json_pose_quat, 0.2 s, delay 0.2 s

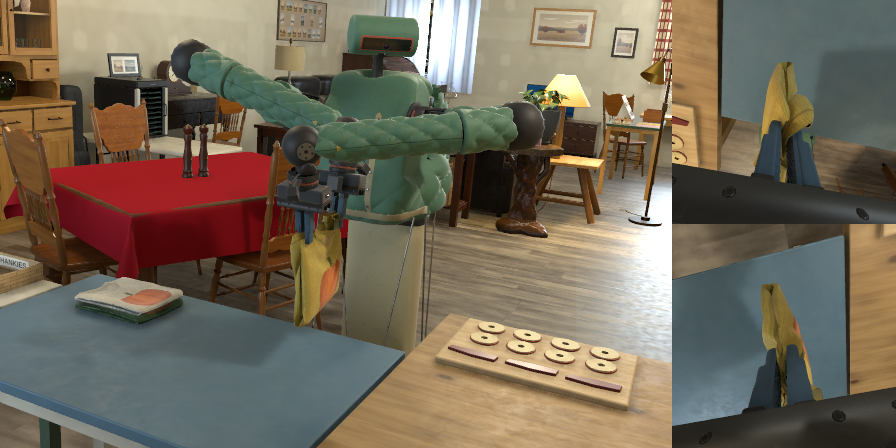R 673 182 318, 15 0 -99, 0 100 0, 7. L 825 182 316, -16 0 -99, 0 -100 0, 8. Base. Camera 2171 892 746, -87 -41 -25, -44 90 6
{"right": {"position": [0.673, 0.182, 0.318], "rotation": [0.077, -0.001, 0.997, 0.000], "gripper": 0.007}, "left": {"position": [0.825, 0.182, 0.316], "rotation": [0.002, 0.997, -0.001, -0.081], "gripper": 0.008}, "base": [0.000, 0.000, 0.000]}

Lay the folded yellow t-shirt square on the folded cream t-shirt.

{"right": {"rotation": [0.077, 0.000, 0.997, -0.001], "gripper": 0.006}, "left": {"position": [0.826, 0.182, 0.316], "rotation": [0.003, 0.997, -0.002, -0.080], "gripper": 0.006}, "base": [0.000, -0.035, -0.001]}
